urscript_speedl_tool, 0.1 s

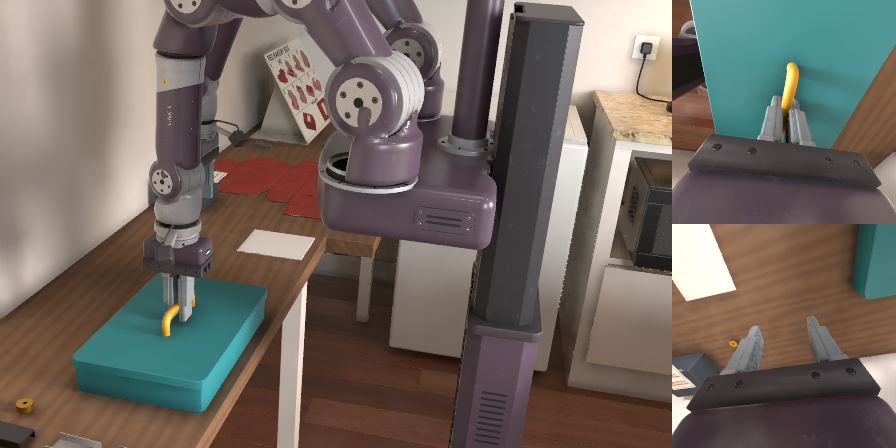R -234 521 1423, 0 100 0, -23 0 -97, 63. L -212 596 1104, 0 100 0, -98 0 21, 11. Base. Camera 669, 2 37 93, 100 -6 0

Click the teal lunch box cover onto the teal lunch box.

speedl(in_tool([0.000, 0.000, 0.000, 0.00, 0.00, 0.00]), a=5) # right
rq_move(85) # right
speedl(in_tool([0.000, 0.003, -0.028, 0.00, 0.00, 0.00]), a=5) # left
rq_move(255) # left
set_base([0.000, 0.000, 0.00])
